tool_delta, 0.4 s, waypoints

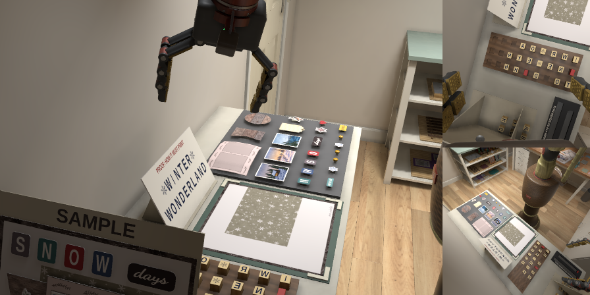R -8 294 735, -17 93 32, 99 17 3, 132. Base. Camera 729, 2 45 89, 100 -4 0

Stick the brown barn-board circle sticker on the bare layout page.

R499500500500500500500 B502439501
